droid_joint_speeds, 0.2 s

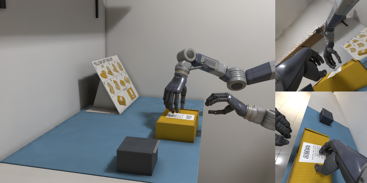R joints 20 75 -45 50 68 -85 -34, 647 -143 920, -9 -3 -100, 60 80 -8, 44, tips 15 19 124, 21 74 126, 3 81 127, -12 75 122, -27 77 109. L joints -91 15 56 96 71 16 -89, 530 -84 939, 90 -24 -37, -35 11 -93, 22, tips 15 -28 125, 21 -65 126, 4 -65 125, -12 -66 122, -28 -68 109. Torso joints 492. Base. Camera 859 1074 1253, -3 -98 -21, -100 2 1

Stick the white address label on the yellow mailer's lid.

[0.09, -0.16, -0.03, 0.32, -0.05, -0.02, 0.15, 0.57, 0.000, 0.000, 0.000, 0.000, 0.000, 0.000, 0.005, -0.008, -0.004, 0.000, 0.000, 0.000, 0.000, 0.000, 0.000, -0.01, 0.00, 0.01, 0.01, 0.04, -0.01, -0.04, 0.77, 0.000, 0.000, 0.000, 0.000, 0.000, 0.000, 0.000, 0.000, 0.000, 0.000, 0.000, 0.000, 0.000, 0.000, 0.000, 0.000, 0.000, 0.000, 0.00]
